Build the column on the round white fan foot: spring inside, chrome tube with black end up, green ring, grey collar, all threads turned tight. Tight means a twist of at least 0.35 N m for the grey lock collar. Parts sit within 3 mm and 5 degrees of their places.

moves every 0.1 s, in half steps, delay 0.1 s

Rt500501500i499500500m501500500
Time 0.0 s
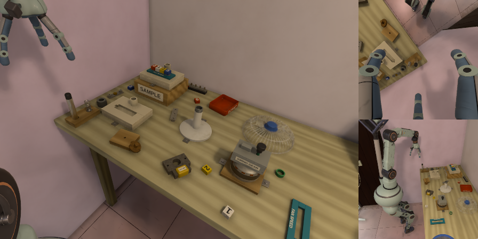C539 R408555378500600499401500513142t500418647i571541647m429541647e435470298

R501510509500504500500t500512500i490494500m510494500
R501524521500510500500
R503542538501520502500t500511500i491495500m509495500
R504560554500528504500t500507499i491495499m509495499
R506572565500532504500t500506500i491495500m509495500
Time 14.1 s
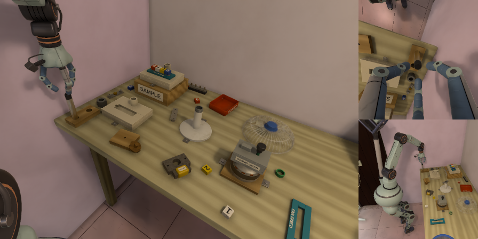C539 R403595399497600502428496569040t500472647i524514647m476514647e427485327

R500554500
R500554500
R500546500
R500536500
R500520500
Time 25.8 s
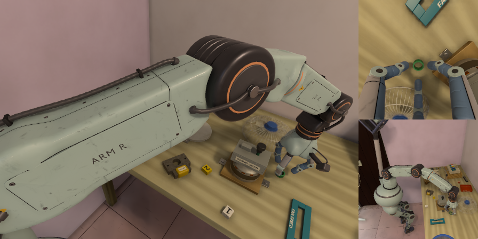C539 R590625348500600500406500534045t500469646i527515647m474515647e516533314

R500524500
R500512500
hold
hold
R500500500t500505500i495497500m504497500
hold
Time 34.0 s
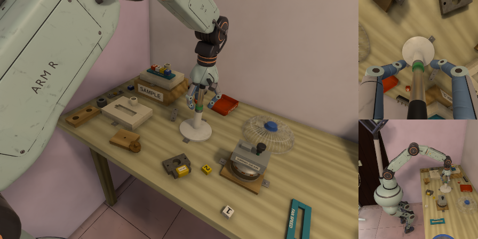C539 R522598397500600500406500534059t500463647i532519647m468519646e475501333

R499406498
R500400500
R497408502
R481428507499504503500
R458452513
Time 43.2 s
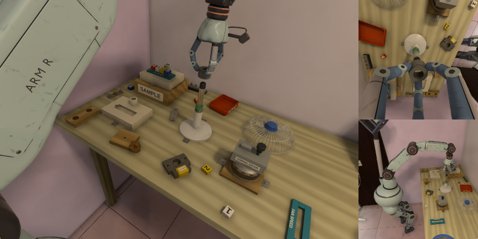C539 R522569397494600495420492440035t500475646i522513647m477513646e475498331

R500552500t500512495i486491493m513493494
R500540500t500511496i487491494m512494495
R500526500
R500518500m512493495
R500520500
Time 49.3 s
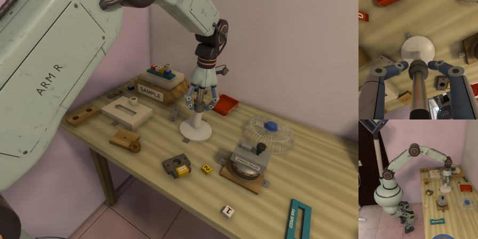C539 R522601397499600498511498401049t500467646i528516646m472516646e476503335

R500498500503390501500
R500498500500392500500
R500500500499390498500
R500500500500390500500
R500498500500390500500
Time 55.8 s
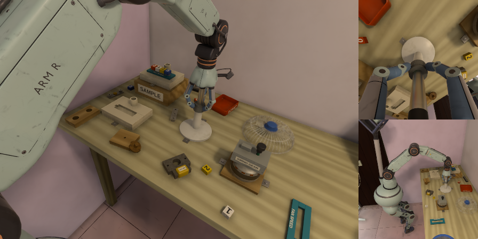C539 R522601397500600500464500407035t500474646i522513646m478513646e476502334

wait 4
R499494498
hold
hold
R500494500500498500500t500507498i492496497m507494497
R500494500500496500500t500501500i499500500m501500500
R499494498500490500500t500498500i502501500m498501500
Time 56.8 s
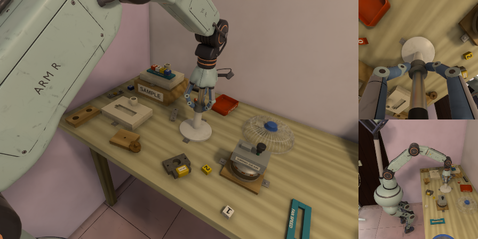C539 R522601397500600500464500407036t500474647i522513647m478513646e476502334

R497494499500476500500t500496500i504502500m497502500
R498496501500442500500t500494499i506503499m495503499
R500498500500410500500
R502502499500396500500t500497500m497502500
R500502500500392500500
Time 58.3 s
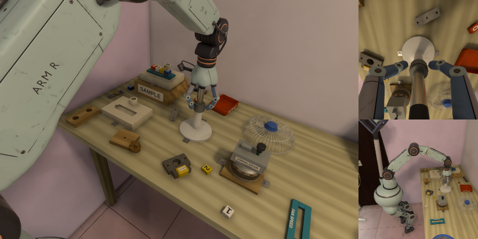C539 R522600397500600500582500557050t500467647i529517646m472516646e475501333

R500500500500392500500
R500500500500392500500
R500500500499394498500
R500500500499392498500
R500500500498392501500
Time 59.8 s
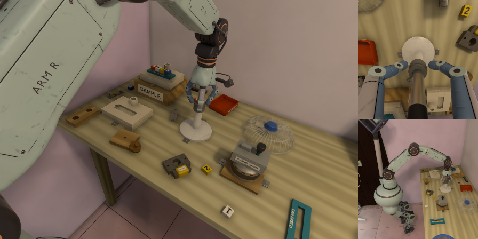C539 R522600397500600500412500452050t500467647i529517646m472516646e475501333

R500500500500476500500
hold
hold
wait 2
R500502500
R500504500
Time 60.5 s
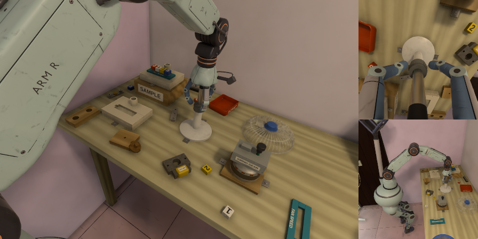C539 R522600397500600500423500436050t500467647i529517646m472516646e475501333

hold
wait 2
Rt500505500i497498500m504498500
hold
R500500500500502500500t500505500m504498500
R500500500500508500500t500505500i497498500m504497500
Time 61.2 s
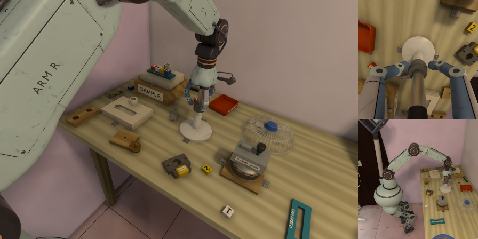C539 R522601397500600500423500436045t500470647i527516646m474515646e476502334

R500500500500524500500t500505500i497498500m504497500
R500500500500546500500t500500499i497498501m504497500
R500500500500574500500t500499500i497498501m499500500
R499500498500596500500i496498501m499500500
R502500499500604500500t500505499i496499498m505497498
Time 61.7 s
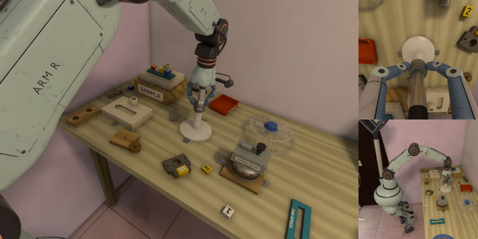C539 R522601397500600500406500467039t500472647i524513647m477514647e475502334

R500500500501606502500t500511497i491496496m512492495
R500502500501606502500t500515494i486492492m518489491
R500500500500608500500t500515494i485491492m518489491
R500500500500608500500i486492493
R499498498500608500500t500513495m517488492
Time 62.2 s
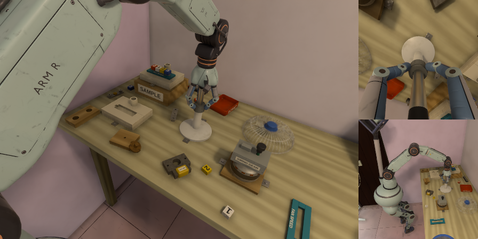C539 R522601397500600500420500560035t500474646i522513646m478514646e476502334

R499498498500608500500
R499498498501606502500m516488492
R499498498501606502500
R499498498500608500500
R499498498500606500500
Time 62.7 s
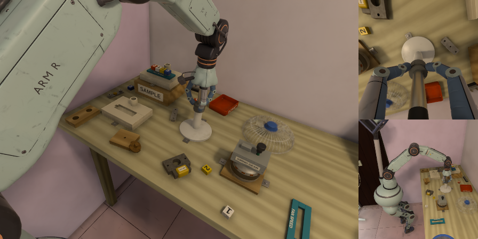C539 R522601397500600500508500600035t500474646i522513646m478514646e476502334

R499498498500606500500
R499498498501604502500
R499498498503606501500
R499498498502606499500
R499498498500606500500
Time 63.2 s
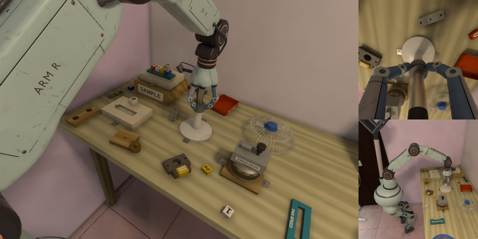C539 R522601397500600500588500548035t500474646i522513646m478514646e476502334

R499498498501606502500
R499498498501606502500
R499498498500606500500
R500498500500606500500i484492493m515487492
R500498500500606500500
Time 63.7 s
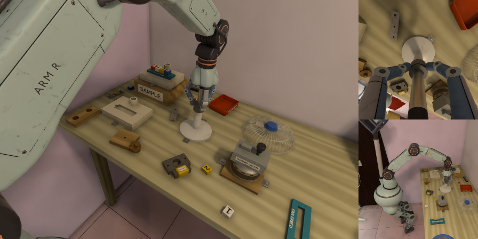C539 R522601397500600500588500452035t500474646i523513646m479514646e476502334

R499498498502606499500
R499498498502606499500
R499496498500606500500
R500496500500608500500
R500498500500598500500
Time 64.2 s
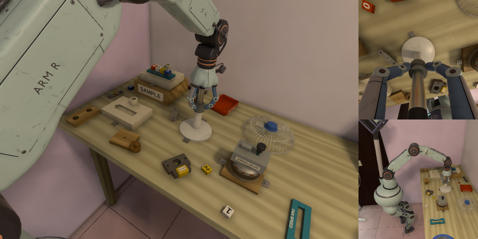C539 R522601397500600500507500400035t500474646i522513646m479513646e476502334

R500496500500560500500
R500496500500522500500t500511496i487494495m513489494
Rt500509497i490495496m511491495
hold
Rt500510496i489495495m512490494
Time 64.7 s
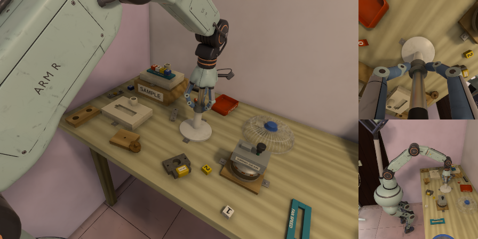C539 R522601397500600500461499408036t500474646i522513646m478513646e476502334

Rt500510497i490495496m511490495
hold
R498494501
Rt500511496i488494495m513490494
Rt500510496i490495495m511491494
Rt500511496i488494495m513490494
Rt500512495i486493493m515489492
Rt500506498i493496497m507494497
R499496498500498500500t500499500i500500501m500499500
R499496498500492500500t500498500i502501500m498501500
R500496500500486500500t500496500i504502500m496502500
R500498500500462500500t500494499i506503499m494504499
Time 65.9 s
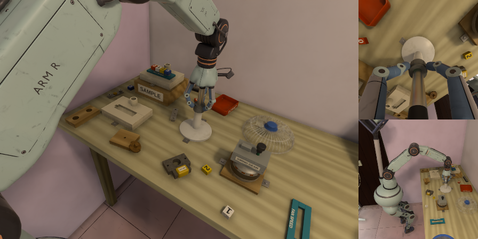C539 R522601397500600500465500406040t500471647i524514647m476514647e476502334

R500500500500426500500t500495500i504502500m495503500
R500502500500402500500m497502500
R500502500500394500500
R499502498500396500500t500501500
R499500498499394498500
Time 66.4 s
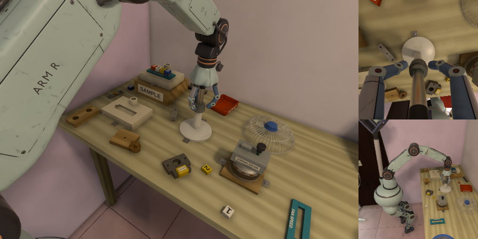C539 R522601397500600500540500408050t500466647i528516647m472517647e476502334

R500500500499392498500
R500500500500392500500
R500500500500394500500
R500500500500394500500
R500500500500394500500
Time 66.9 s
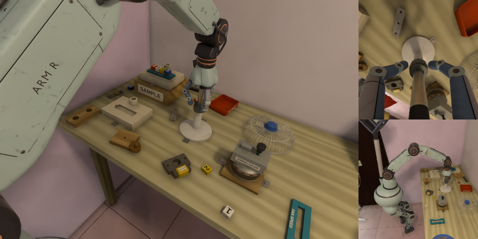C539 R522601397500600500599500484049t500467647i528516647m472517647e475501333

R500500500500394500500
R500500500499392498500
R500500500499394498500
R500500500497394499500
R500500500498394501500
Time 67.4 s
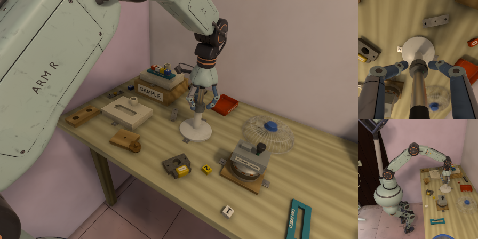C539 R522601397500600500567500574049t500467647i528516647m472517647e475501333

R501500502500392500500
R500500500500396500500
R500500500499396498500
R500500500499396498500
R500500500500394500500
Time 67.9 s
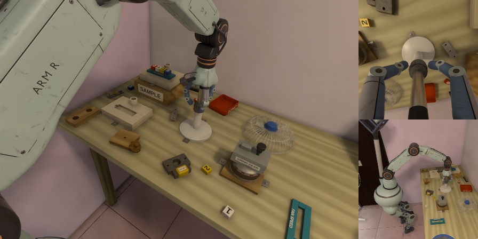C539 R522601397500600500474500597049t500467647i528516647m472517647e475501334

R500500500500392500500
R500500500499394498500
R500500500499394498500
R500500500500394500500
R500500500500394500500
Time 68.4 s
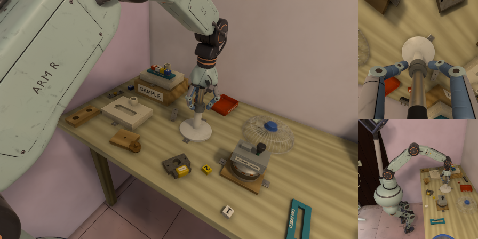C539 R522601397500600500405500530049t500467647i528516647m472517647e475501333

R500500500499394498500
R500500500499394498500
R500500500500418500500
R500500500500460500500
hold
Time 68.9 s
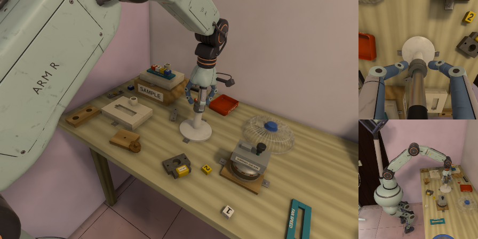C539 R522601397500600500415500447049t500467647i528516647m472517647e475501333

hold
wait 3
R500502500
hold
hold
hold
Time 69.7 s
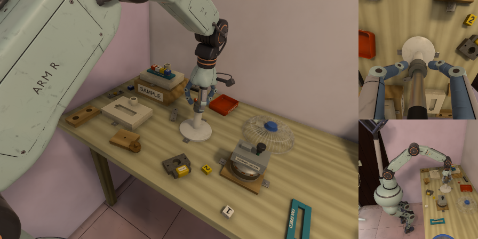C539 R522601397500600500415500447049t500467647i528516647m472517647e475501334

Rt500506500i496498500m505497500
hold
R500500500500502500500t500506500i496498500
R500500500500506500500t500501500i496498500m505497500
R500500500500524500500i496498500m505497500
R500500500500546500500i496497500m500499500
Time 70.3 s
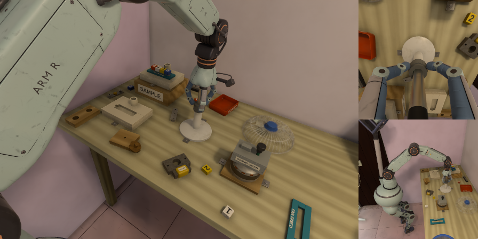C539 R522601397500600500413500451040t500472647i524514647m477514647e475501334

R500500500500572500500t500505498i497498498m504497498
R502500499500594500500t500510497i492496497m508494496
R500500500501602502500t500512496i489495495m512492494
R500500500501604502500t500512496i488494495m513491494
R499500498500606500500i488494495
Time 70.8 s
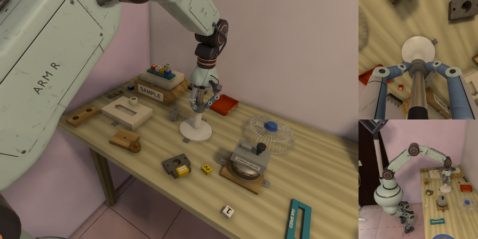C539 R522601397500600500403500525037t500473647i523513646m478514647e475502334

R499500498500606500500m512490494
R499500498501606502500
R499498498501604502500
R499498498500606500500
R499500498500606500500
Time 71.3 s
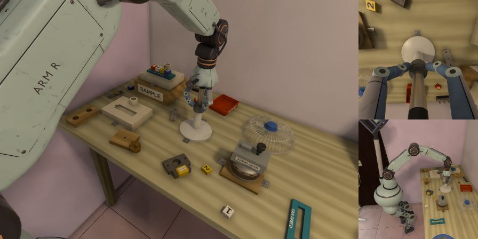C539 R522601397500600500467500594036t500474647i522513646m478514647e476502334

R499500498501606502500
R499498498501606502500
R499498498500604500500
R499498498500606500500
R499498498501604502500
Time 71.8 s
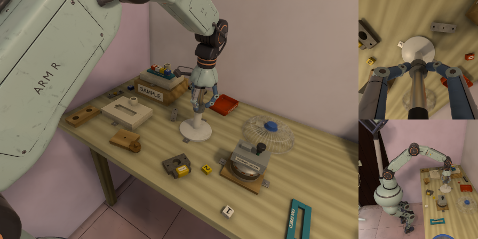C539 R522601397500600500561500579036t500474646i523513646m478514647e475502334

R499498498501604502500
R499498498500604500500
R500498500500606500500
R500498500500604500500
R499498498502604499500t500509497i487494495m512488494
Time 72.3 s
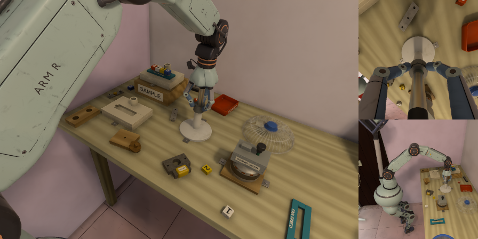C539 R522601397500600500600500493036t500474647i523513646m478514647e476502334

R499498498502604499500
R499498498500604500500
R500498500501606502500
R500498500500606500500
R500498500500606500500t500509497i488497496m509490496
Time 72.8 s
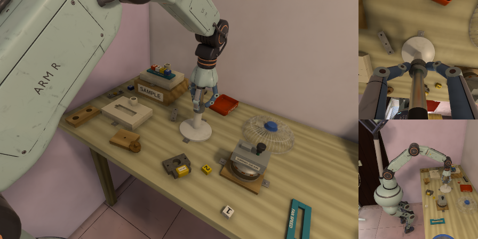C539 R522601397500600500550500414036t500474647i523512646m478514646e476502334

R500498500500598500500t500508497i489499496m507491496
R500498500500562500500t500509497i487499496m507488496
Rt500510496i484501495m506486495
Ri482502494m506484494
Ri482503494m505483494
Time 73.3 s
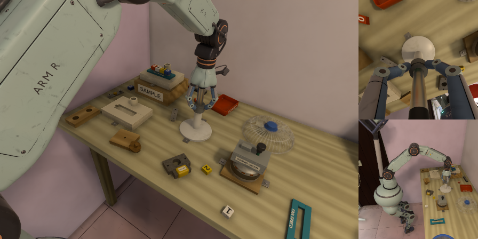C539 R522601397500600499496499400035t500474647i526509646m482516646e476502334

Rt500507497i488498496m506491496
Rt500502499i495501499m501496499
R503500498504504502500t500499500i501501500m499501500
R503500498506504506500t500497500i502502500m497501500
R505500497508502512500t500495500i504503500m495502500
R508502497513500520500t500491500i506508500m488502500
R507504496518500529500t500493500i503507500m490501500
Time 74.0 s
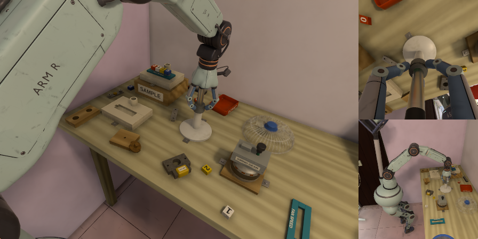C539 R522601397495600503495503400041t500471647i528510646m480518646e477502333

R507508496521500532500t500496500
R505510497519500530500m497499500
R505510497518500529500
R505510497516500525500
R505508497512500519500i500501500
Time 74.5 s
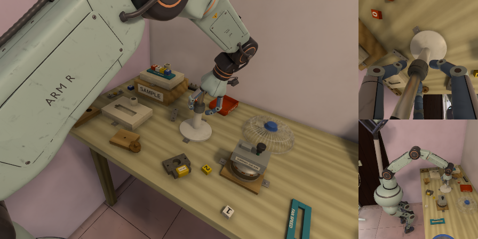C539 R523603397469593520492518402055t500464647i531517646m470518646e487506330

R503504498508500512500
R500500500506500506500
hold
R500500500500500500500
hold
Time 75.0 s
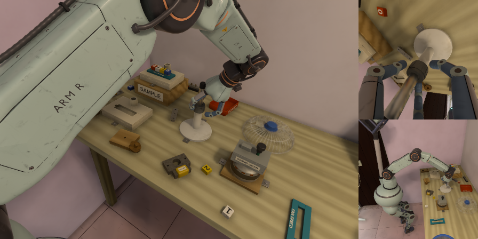C539 R523603397460588526490524404055t500464647i531518646m470518646e490509329

R500500500
Rt500505500i496498500m503498500
hold
Rt500505500
R499500503500502500500t500505500i496498500m503498500
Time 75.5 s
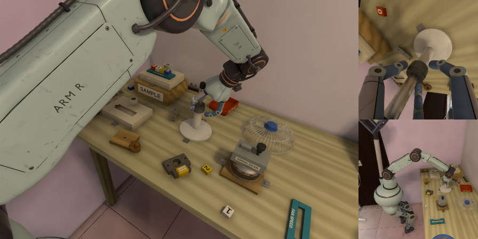C539 R523604397460588526490524403050t500468647i529516646m472517646e490509329

Rt500505500i496498500m503498500
Rt500505500i496498500m503498500
Rt500500499i496498501m503498501
R500500500500502500500t500499499i501500500m503498500
R500500500500504500500t500514495i485491493m514492494
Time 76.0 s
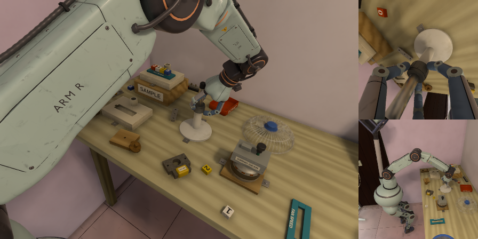C539 R523603397460588526489524404042t500471647i525514647m475515646e490509329

R499500498500506500500t500527488i471483482m528483483
R499500498500512500500t500535481i461478471m538478472
R501498497500522500500
R500498496500532500500i463480474m536477473
R498498497501534502500i463482474m535476473
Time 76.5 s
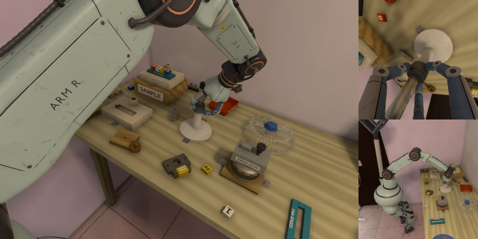C539 R523604397463588530479524405036t500474646i523511645m478515645e489506328

R500498496501536502500i461484474m532474474
R500498496500536500500i459487474m530473476
R500498496502536499500i458489474m528472477
R501498494503538501500i456491474m526471478
R501498494501538502500
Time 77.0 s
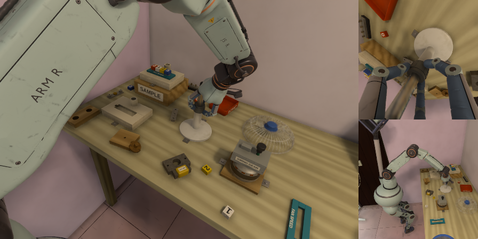C539 R522604397474588540451524416036t500473646i527506645m484517643e484499325

R502498496501526502500t500534481i456493474m525470478
Ri455494474m524468478
hold
Rt501534480i454496473m523467477
Rt501527487i461494480m521474483
Rt500510496i487497496m508492496
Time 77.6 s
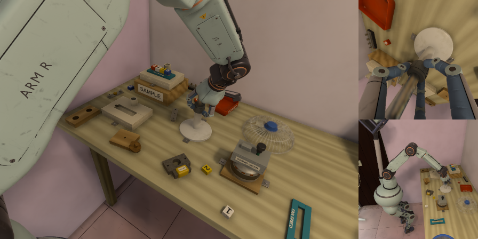C539 R522604397480588543439524424036t500473646i527505645m484517643e482496324

Rt500499500i501500500m499500500
Rt500497500i502502500m497501500
Rt500496500i503503500m495502501
Rt500494500i505507501m490501502
Ri502509501m489501502
